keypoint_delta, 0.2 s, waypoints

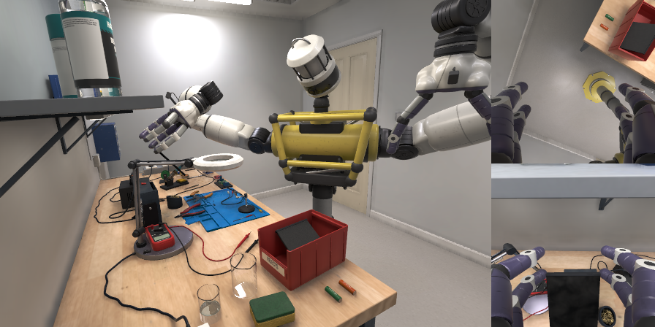R -402 129 1026, -74 55 -39, -47 0 88, 127, tips 30 -76 234, 29 76 235, -29 77 234, -29 -77 234. L 534 147 675, 0 100 0, -80 0 60, 202, tips 29 117 235, 29 -117 235, -29 -117 235, -29 117 235. Camera 498, -1 23 97, 100 6 0

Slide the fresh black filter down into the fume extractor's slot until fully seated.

R477513503487474490485474499t500500500i500500500m500449493r500551493 L500500500502500501499500498
